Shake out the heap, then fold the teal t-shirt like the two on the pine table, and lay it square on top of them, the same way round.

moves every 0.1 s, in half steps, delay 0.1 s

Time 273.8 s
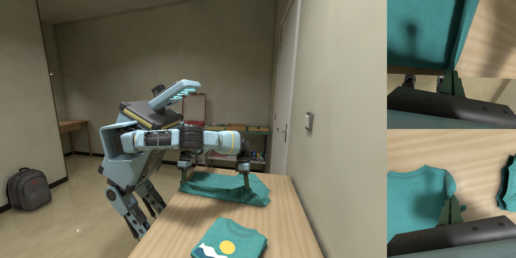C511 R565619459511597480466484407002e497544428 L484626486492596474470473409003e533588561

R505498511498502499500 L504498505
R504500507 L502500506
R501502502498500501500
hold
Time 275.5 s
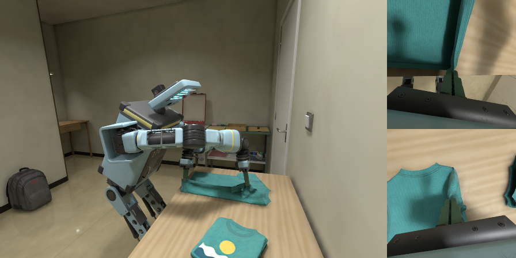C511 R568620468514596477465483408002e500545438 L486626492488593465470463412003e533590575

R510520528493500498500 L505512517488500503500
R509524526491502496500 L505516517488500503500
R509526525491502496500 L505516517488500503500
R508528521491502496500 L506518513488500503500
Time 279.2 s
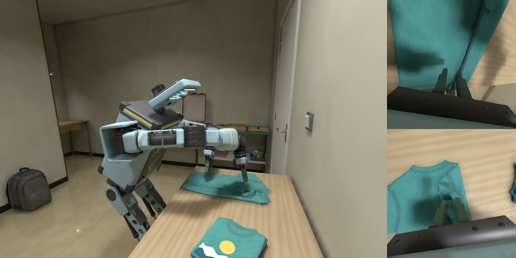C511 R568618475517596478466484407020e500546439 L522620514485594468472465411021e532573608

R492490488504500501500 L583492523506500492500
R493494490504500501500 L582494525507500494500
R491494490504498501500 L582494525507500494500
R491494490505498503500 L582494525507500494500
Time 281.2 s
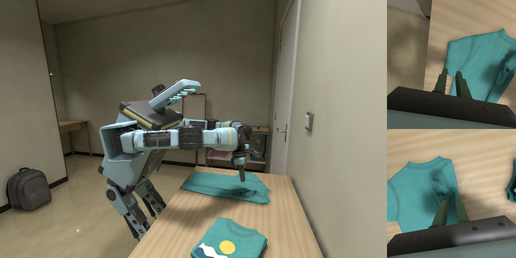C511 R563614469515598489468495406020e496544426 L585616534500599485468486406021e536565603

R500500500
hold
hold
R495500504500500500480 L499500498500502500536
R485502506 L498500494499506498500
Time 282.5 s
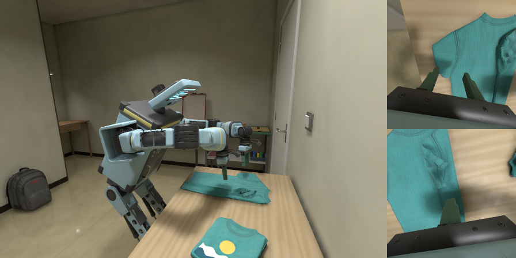C511 R539616478511599493468497405000e492541419 L582616524501599487439490422057e538564596

R430510526504500507500 L486500458501534496500
R432510525504498505500 L486500456501534496500
R436510524505498505500 L485500454503534495500
R442510522505500505500 L485500452503534495500
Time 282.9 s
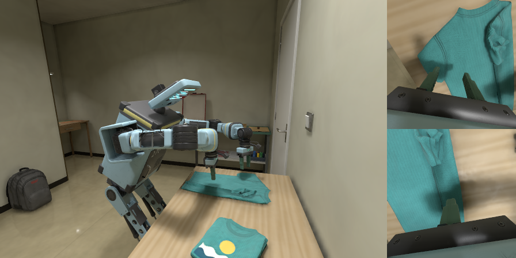C511 R524618483507600497469499405000e491541416 L579617514501599488420494440057e540564589

R446510521 L484502450503534497500
R448512521501500504500e505500509 L483504453503534497500
R450512520e505498511 L482506451503534497500e505494451
R451512520501500502500 L483506447504534499500
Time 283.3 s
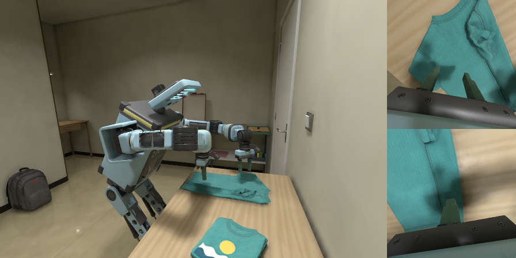C511 R512621488504600499469500405000e491542416 L575617504501600491407497463057e541564580

R453512519501500502500 L482508443504534499500
R455514517501500504500 L480512443506534498500
R459514518 L480514443506534498500
R459514518501500502500 L481514441504534499500
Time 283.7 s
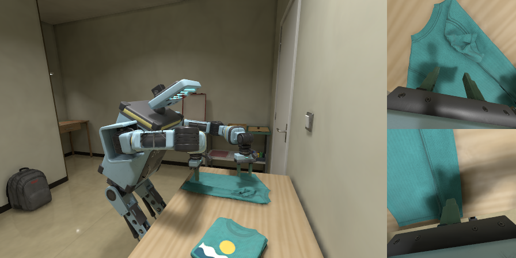C511 R502623492503600499469500405000e493543419 L571619492500600494401499488057e541564568

R461514517 L481516439504534499500
R465514516501500502500 L479516439503532497500
R471514514501500504500 L480516441503530497500
R475512513 L483516445504528499500
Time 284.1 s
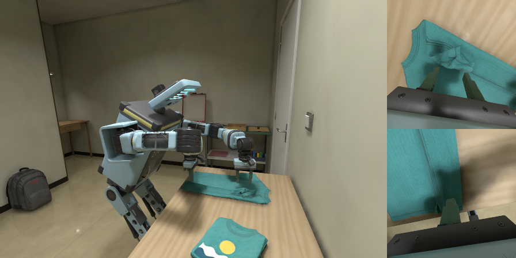C511 R494626495502600500469500405000e494545422 L567623478500600498401500513057e538565553

R482510509e506502513 L485512454504524499500
R488508508 L488510464502518499500e482494457
R491506507 L494506477501512498500
R495504504501500502500 L498502484499508498500
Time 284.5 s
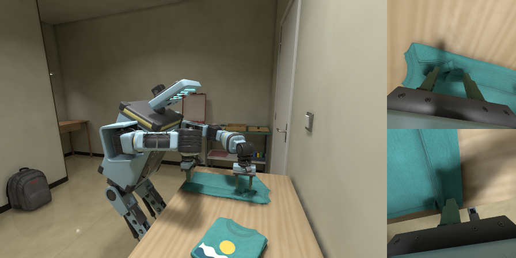C511 R490628498501600500469500405000e496546425 L564625469500600500404500529057e533565541

L498502492500504500500
hold
L500500500
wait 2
R500502500 L500504500
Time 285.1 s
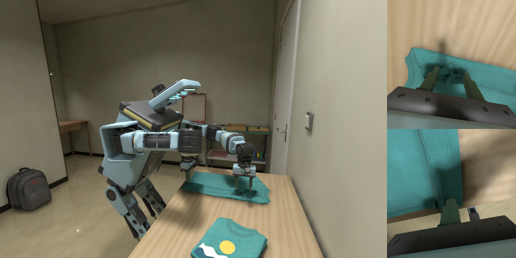C511 R490629498500600500469500405000e496547425 L564625468501600500405500532057e532565538

R498504501 L501506502
R498506499 L501512502
R498510499 L502516501
R498514499 L502522499
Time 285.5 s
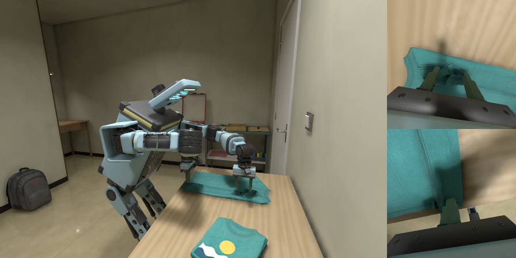C511 R489630498500600500469500405000e496547425 L564627468500600500405500531057e532566538

R498516499 L502526499
R497518497 L501528502
R497518497 L502528501
R497516497 L502524501
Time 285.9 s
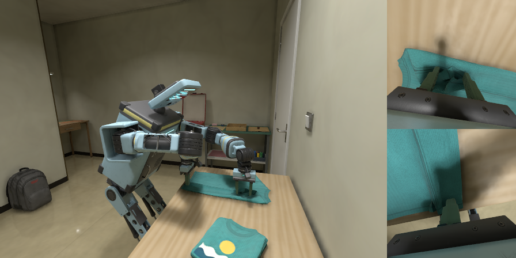C511 R489633497500600500469500405000e496550425 L564633468500600500405500532057e531569538

R498512499 L500518500498500501500
R498508499 L500512500
R500506500 L502508501
hold
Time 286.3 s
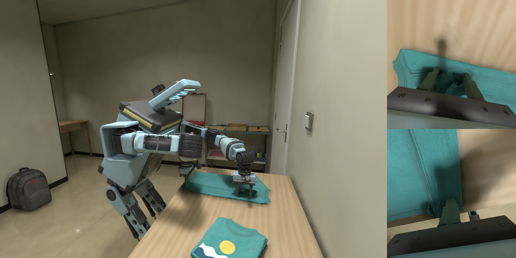C511 R488636497500600500469500405000e496552425 L564637468500600499405500531057e531571537

hold
L500500500500500500497
L500500500500500500496
hold
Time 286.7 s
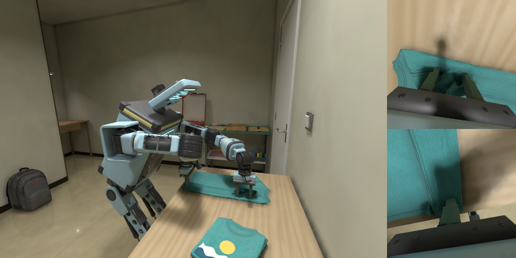C511 R488636497500600500469500405000e496552425 L564637468500600499405500531053e530571537

L500500500500500500503
hold
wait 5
R500502500
hold
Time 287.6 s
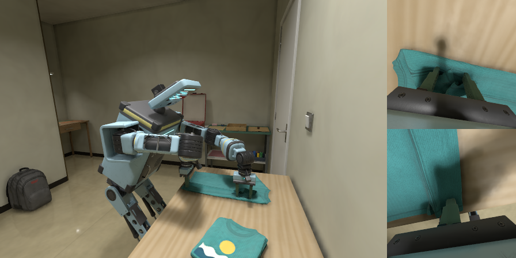C511 R488636497500600500469500405000e496552425 L564637468500600499405500531056e530571537

R500502500
R500502500
hold
R500502500
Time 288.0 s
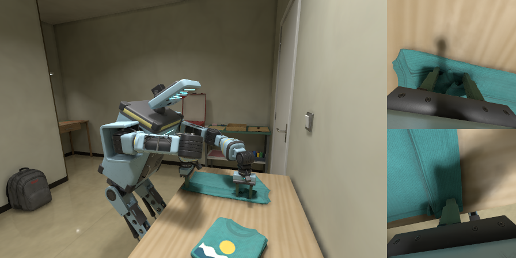C511 R488637497500600500469500405000e496552425 L564637468500600499405500531056e531571537

R500502500
R500502500
R500502500
hold
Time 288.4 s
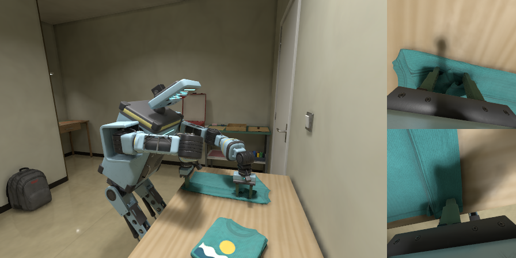C511 R488637497500600500469500405000e496553425 L564637468500600499405500531056e531571537

hold
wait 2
R499502498
R498502494
R497502490
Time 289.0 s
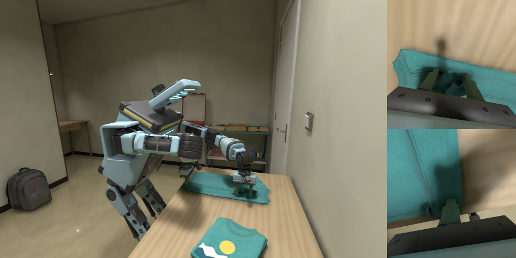C511 R488637497500600500469500405000e496553425 L564637468500600499405500531056e531571537

R497502488
R495502489
R495502489
R497502488
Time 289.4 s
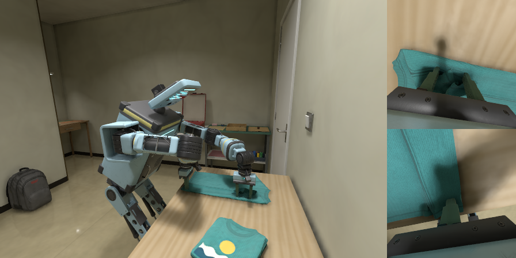C511 R487638494500600500469500405000e495553423 L564637468500600499405500531056e531571537

R497502488
R498502492
hold
hold
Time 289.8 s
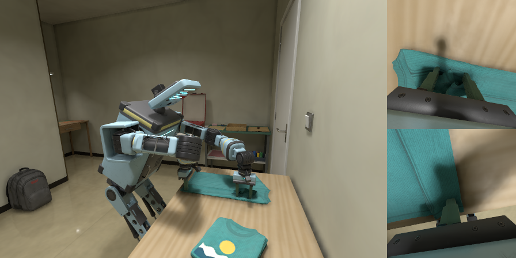C511 R487638492500600500469500405000e494553421 L564637468500600499405500531056e531571537

R500492500 L500502500500500500490
R500482500 L500502500500500500490
R500472500 L500500500500500500490
R500466500 L500500500500500500490
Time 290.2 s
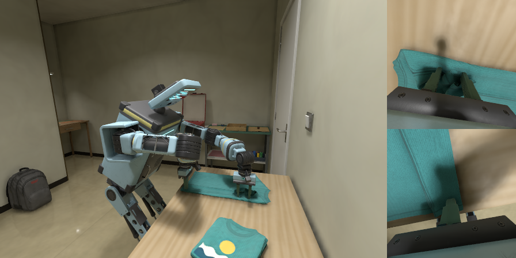C511 R487635492500600500469500405000e494552421 L564637468500600499405500531044e530571537

R500458500 L500500500500500500490
R500458500 L500500500500500500490
R500474500 L500500500500500500490
L502500499500500500490
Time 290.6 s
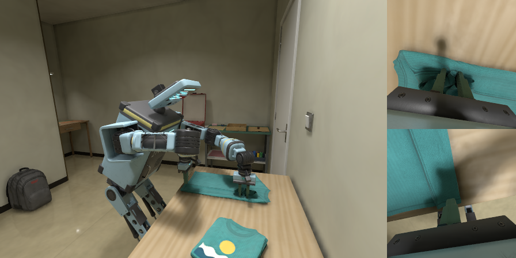C511 R487627492500600500469500405000e493546419 L564637468500600499405500531021e530571537

R500500500 L502502499500500500490
L500502500500500500492
L500500500500500500495
L500500500
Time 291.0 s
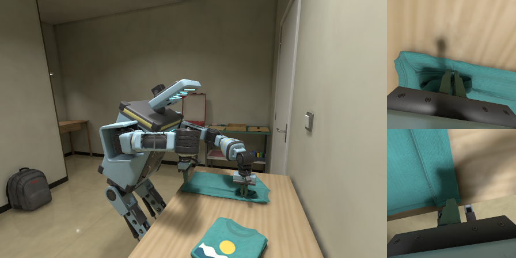C511 R487627492500600500469500405000e493546419 L564637468500600500405500531004e530571537

hold
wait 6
L500498500
L501492502
L503484503
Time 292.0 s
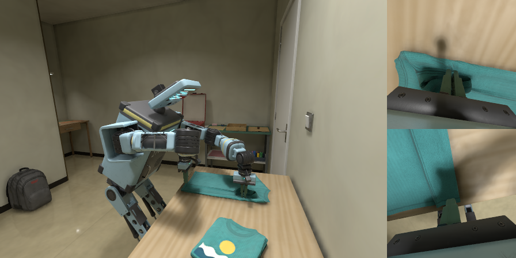C511 R487627492500600500469500405000e493546419 L564636468500600500405500531004e530571537

L505480505
L504478507
L505478509
L508478512496498501500
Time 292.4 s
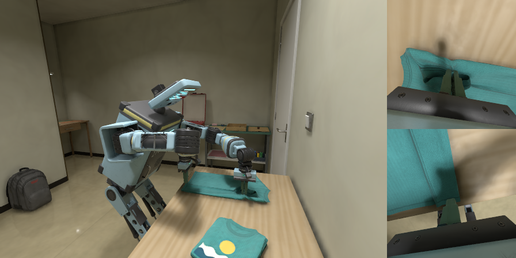C511 R487627492500600500469500405000e493546419 L565632470500600499405500532004e532569539

L510480514494498502500
L511482518492500502500
L509486516
L508492512496500501500
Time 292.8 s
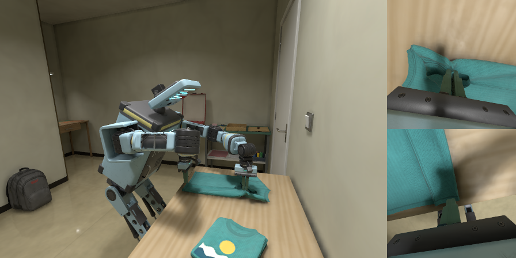C511 R487627492500600500469500405000e493546419 L567628473499600495405500531004e535568545

L504496507
hold
L501500502
hold
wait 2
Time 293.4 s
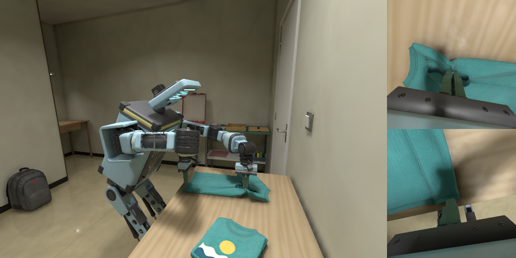C511 R487627492500600500469500405000e493546419 L568627475498600494405500531004e536568548

L499502496
L498504492
L495508489504500499500
L492512486506500498500
L489516482506500498500
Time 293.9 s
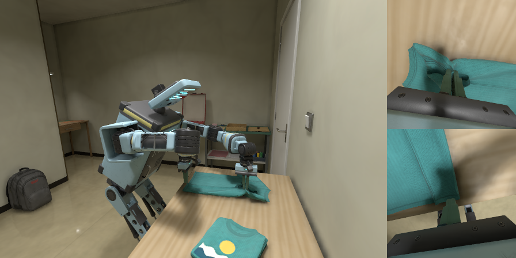C511 R487627492500600500469500405000e493546419 L568628473499600495405500531004e535568546

L489520484506502498500
L492522486e489500474
L492522488502500499500e490502480
L491520490
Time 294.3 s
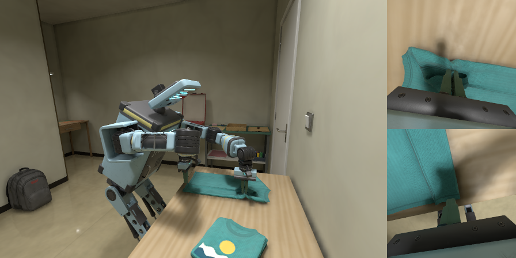C511 R487627492500600500469500405000e493546419 L565632470500600499405500532004e532569540

L492522492
L495516495
L497512497
hold
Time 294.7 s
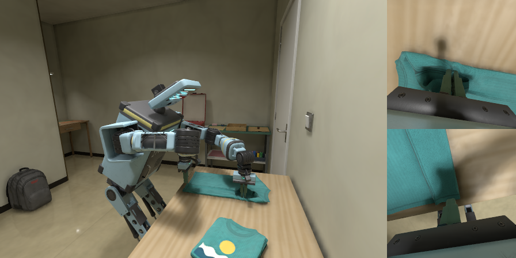C511 R487627492500600500469500405000e493546419 L564636468500600499405500532004e531571537

hold
hold
hold
L500500500500500500540
L500500500500500500540
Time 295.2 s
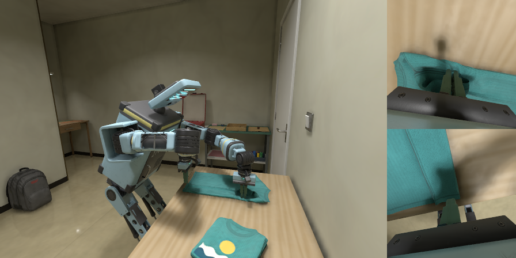C511 R487627492500600500469500405000e493546419 L564637468500600499405500531004e530571537

L500502500500500500540
L500502500500500500536
hold
hold
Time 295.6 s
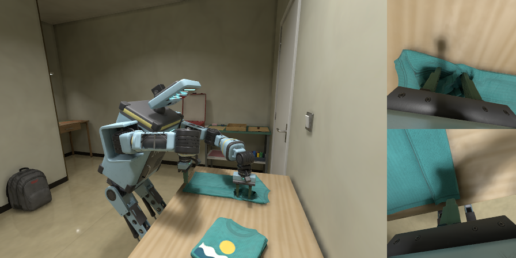C511 R487627492500600500469500405000e493546419 L564637468500600499405500531055e530571537

hold
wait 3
L500482500
L500466500502500499500
L501458502
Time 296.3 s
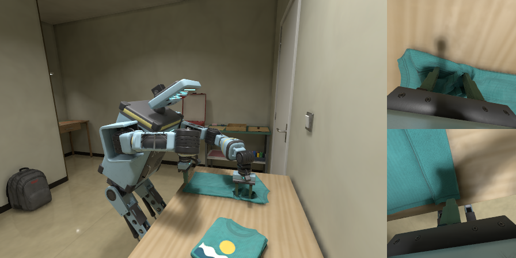C511 R487627492500600500469500405000e493546419 L564634468500600500405500532056e531570537

L498460501
L500474500
hold
L500500500
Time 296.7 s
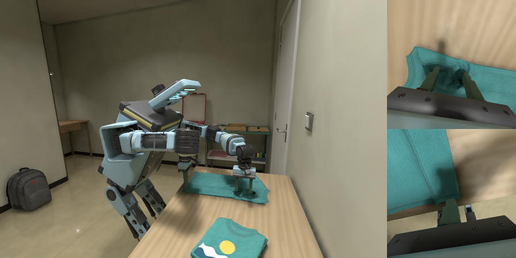C511 R487627492500600500469500405000e493546419 L564628468500600500405500531056e532567538

hold
L500502500500500500484
L498514501
L496526501
L496532501
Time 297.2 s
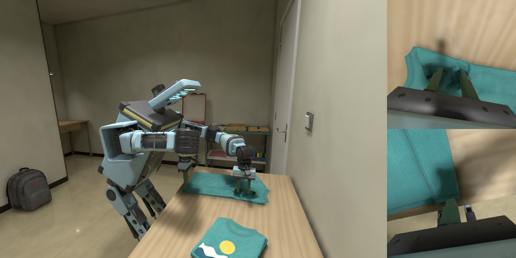C511 R487627492500600500469500405000e493546419 L563630468500600500405500531040e532567538

L496530499
L498518499
hold
hold
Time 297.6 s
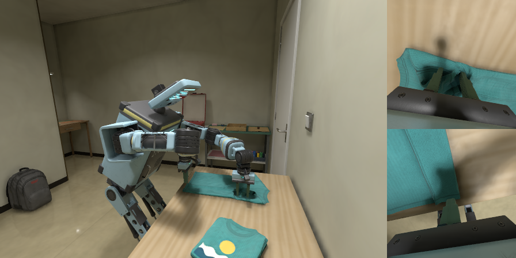C511 R487627492500600500469500405000e493546419 L563635468500600500405500531040e531570538

hold
L500500500500500500460
hold
hold
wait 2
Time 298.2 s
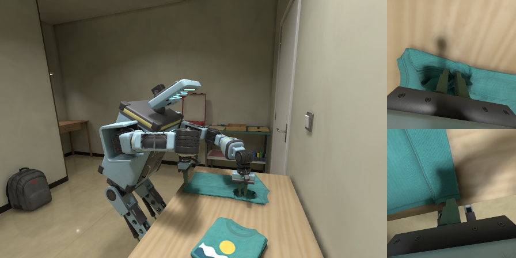C511 R487627492500600500469500405000e493546419 L563635468500600500405500532008e531570538

hold
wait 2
L501496502
L503492503
L506486507
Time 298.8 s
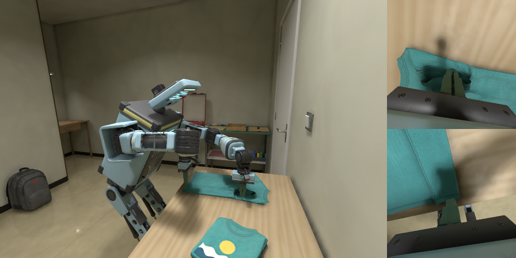C511 R487627492500600500469500405000e493546419 L563634468500600500405500531003e531570538

L509482510498500501500
L512480513496498501500
L513480515496498501500
L511482516494500502500e515490525
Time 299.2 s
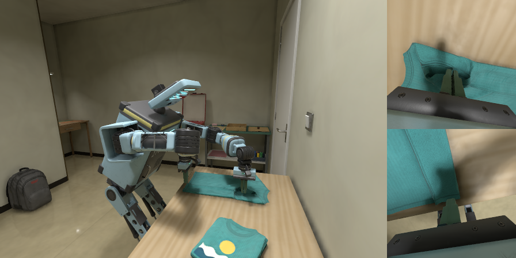C511 R487627492500600500469500405000e493546419 L565630471500600498405500531003e533569541

L511486518495500504500e514490527
L510492514497500503500
L507496509498500501500
hold
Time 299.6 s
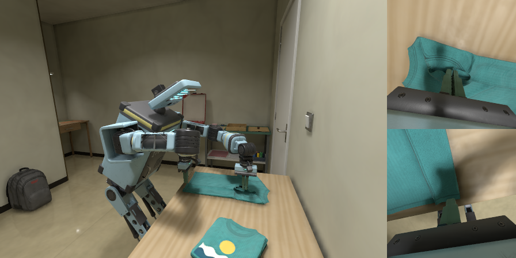C511 R487627492500600500469500405000e493546419 L567628474498600495405500531003e535567546

L501500502
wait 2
L500500500
hold
L501498502498500501500
L502496506
